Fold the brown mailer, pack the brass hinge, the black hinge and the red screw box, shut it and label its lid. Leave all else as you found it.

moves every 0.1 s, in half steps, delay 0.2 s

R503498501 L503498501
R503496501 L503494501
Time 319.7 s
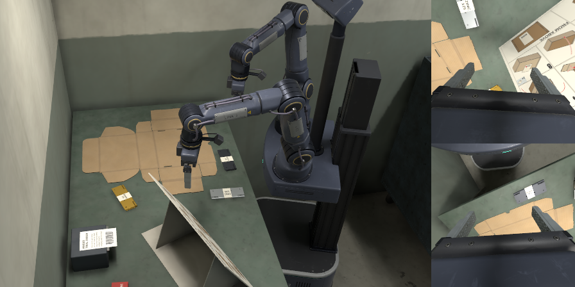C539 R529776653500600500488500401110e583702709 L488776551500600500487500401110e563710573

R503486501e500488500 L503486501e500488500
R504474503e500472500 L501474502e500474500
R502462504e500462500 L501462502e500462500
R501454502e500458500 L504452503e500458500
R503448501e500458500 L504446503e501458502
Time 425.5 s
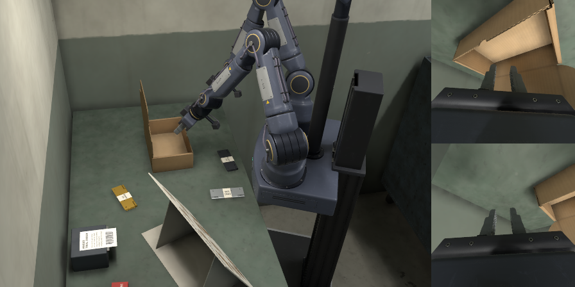C539 R498796692451584524456500410026e553673680 L473796637449582527454500411026e542682605

hold
hold
hold
hold
hold
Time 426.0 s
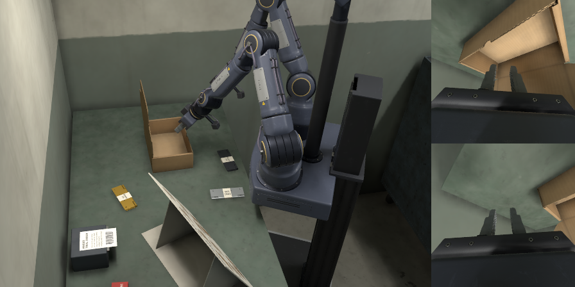C539 R500796692452584525453500411026e555673679 L473796639450582528452500412026e541682604

L505478455500500500540
L508458416500500500540
L511452399499504498540
L511454399496508495540
L509454404492512493532
L509454404491514491500
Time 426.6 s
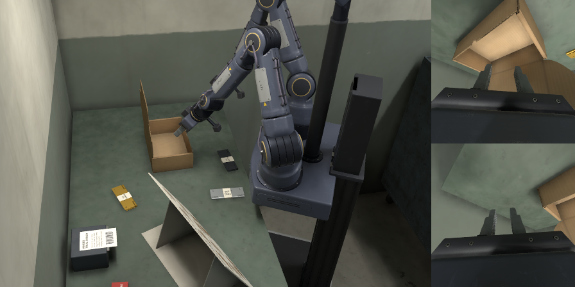C539 R500796692452584525454500411026e555673679 L475788621451582528450500414057e539670586

L510454402490516489500
L510456400490516489500
L498460399491516491500
L484470401489516490500
L458494418489516490500
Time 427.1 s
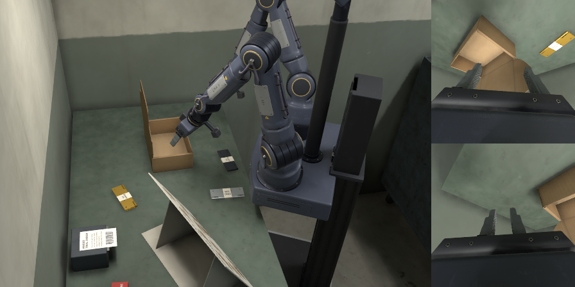C539 R500796692452584525454500411026e555673679 L477775595462588528438498422082e536663542

L434518436490516489500
L419536457490516489500
L415546472491516491500
L412552478489518492500
L414550479489516492500e411552523
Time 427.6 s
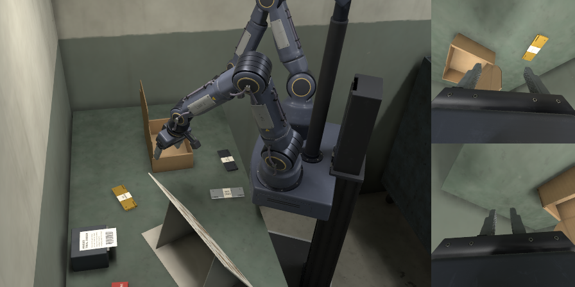C539 R500796692452584525454500411026e555673679 L461778577476594524426498432082e521670535

L415550481491516491500
L411552481492516493500
L411552481493512495500
L420546481494508496500
L452528488
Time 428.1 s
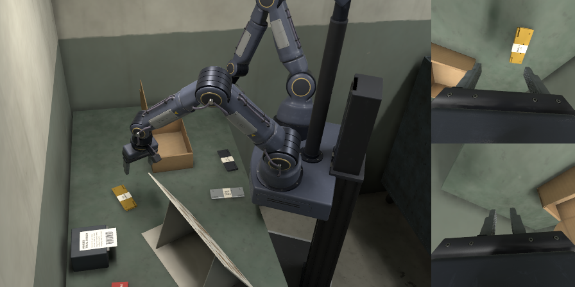C539 R500796692452584525454500411026e555673679 L436793572488597519417500445082e498687539

L485508496
hold
hold
hold
hold
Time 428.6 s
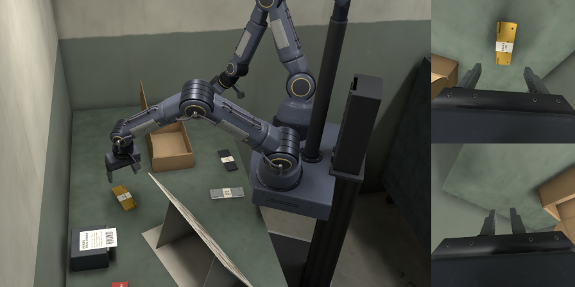C539 R500796692452584525454500411026e555673679 L428798570489598518415500447082e493693540

hold
L501498502
hold
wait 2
L502534499500500500494
L503572501
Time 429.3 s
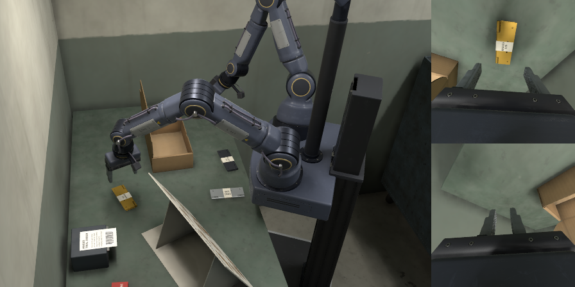C539 R500796692452584525454500411026e555673679 L427798570489598518415500447082e493693540

L502586499
L502580499
L502568499
L502554499
L503534501
